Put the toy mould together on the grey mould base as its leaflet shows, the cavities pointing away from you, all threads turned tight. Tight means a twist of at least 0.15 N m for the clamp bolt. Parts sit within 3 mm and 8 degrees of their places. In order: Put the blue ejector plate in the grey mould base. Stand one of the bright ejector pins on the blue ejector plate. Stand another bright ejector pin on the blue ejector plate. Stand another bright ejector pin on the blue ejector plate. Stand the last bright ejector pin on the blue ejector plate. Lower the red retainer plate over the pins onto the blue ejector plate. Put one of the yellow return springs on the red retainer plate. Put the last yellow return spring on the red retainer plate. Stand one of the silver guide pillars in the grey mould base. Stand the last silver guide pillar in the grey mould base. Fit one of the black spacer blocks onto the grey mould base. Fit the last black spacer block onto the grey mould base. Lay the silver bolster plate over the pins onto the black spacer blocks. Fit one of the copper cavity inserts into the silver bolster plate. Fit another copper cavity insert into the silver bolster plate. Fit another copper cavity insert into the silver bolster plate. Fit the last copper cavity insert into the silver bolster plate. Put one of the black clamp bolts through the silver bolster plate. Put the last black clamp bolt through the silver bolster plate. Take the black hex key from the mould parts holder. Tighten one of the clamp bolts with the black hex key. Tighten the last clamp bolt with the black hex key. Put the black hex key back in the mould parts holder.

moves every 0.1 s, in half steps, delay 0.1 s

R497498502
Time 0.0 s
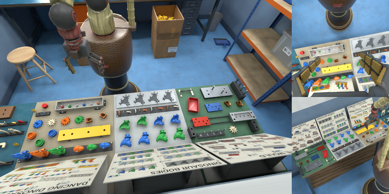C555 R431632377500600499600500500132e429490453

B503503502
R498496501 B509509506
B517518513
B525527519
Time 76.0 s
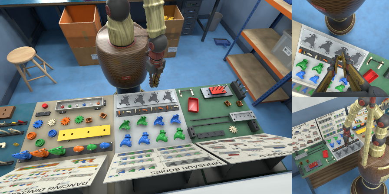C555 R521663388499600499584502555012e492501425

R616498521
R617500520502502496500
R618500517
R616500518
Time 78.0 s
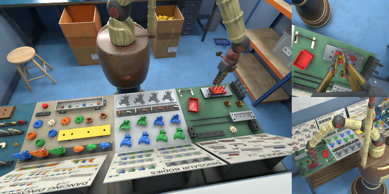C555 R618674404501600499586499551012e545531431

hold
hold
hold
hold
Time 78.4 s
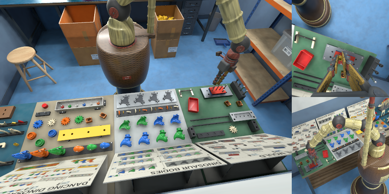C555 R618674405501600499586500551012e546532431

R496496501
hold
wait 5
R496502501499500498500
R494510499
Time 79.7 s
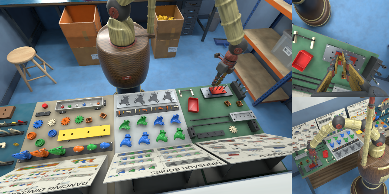C555 R618677404502600498586499551012e546534430

R497526502
R495516504500500500500
R495506504
hold
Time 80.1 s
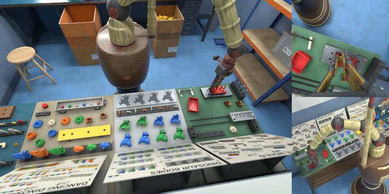C555 R618682404502600498586499551011e548536430

hold
R496498505500500500510
R496498505500500500508
hold
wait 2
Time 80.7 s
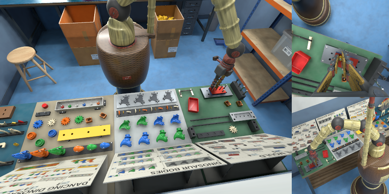C555 R618682404502600498586499551013e548536430

hold
hold
hold
R497492500
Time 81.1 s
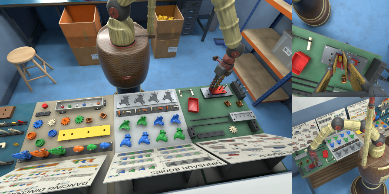C555 R618682404502600498586499551020e548536430

R497472500
R496450501
R489434498500502500500
R472438493500506500500
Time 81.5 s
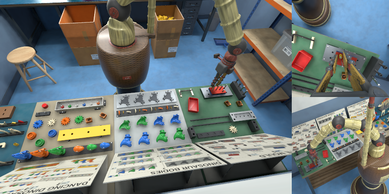C555 R616673404502600498587499550020e545531431

R441454481500514500500
R409474471501522502500
R389486465501526502500
R385488463500528503500
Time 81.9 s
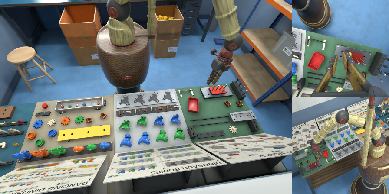C555 R601668398502600498592499538020e534521428

R387490465498528501500
R388494464498528501500
R387494465501528502500
R388494464501528502500
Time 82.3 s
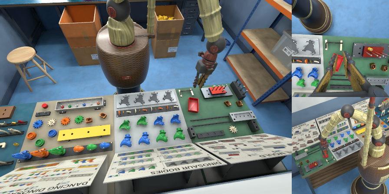C555 R578667390502600498598499519020e522514424

R387496465500528503500
R387496465500528503500
R388496464500528503500
R388496464500528503500
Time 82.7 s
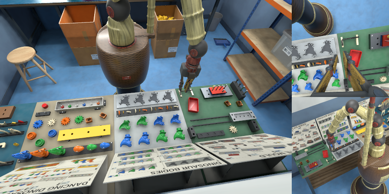C555 R555667382501600499600499499020e510510420

R388498464498528501500
R387498465498526501500
R387498465500526503500
R388496464500528503500
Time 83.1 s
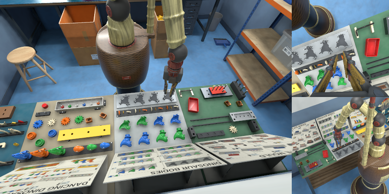C555 R532667375501600498598499480020e498507416

R389498461500528503500
R387498462500528503500
R387498462500528503500
R388498464500528503508
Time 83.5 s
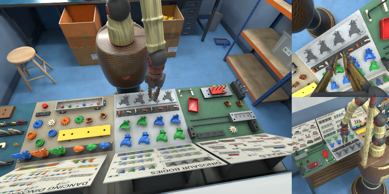C555 R509667367500600499592499460020e487506411

R388498464500528503500
R388500464498528501500
R387500462498528501500
R387498462500528503500
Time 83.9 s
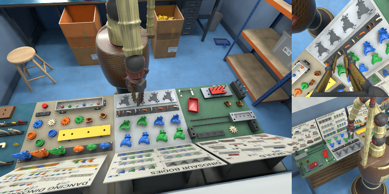C555 R486668359501600499582499443028e474506407

R387498462500528503500
R387500462500526503500
R386500460500526503500
R387498459500528503500
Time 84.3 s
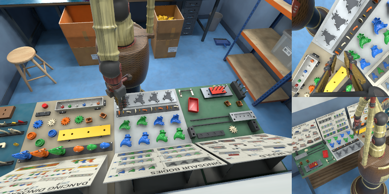C555 R463668351501600499569499428028e462508403

R387500462500528503500
R389500461500528503500
R389500461500528503500
R387500459500528503500
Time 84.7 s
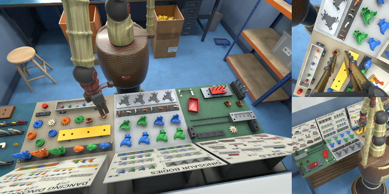C555 R440668343501600500553500415028e450511398

R386500460500528503500
R387500459500528503500
R389500461500528503500
R389500461500526503500
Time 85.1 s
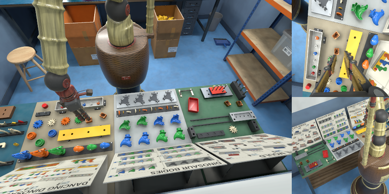C555 R417669335501600500536500407028e438516394

R389500461500526503500
R390500462500528503500
R390500462500528503500
R390502462500528503500
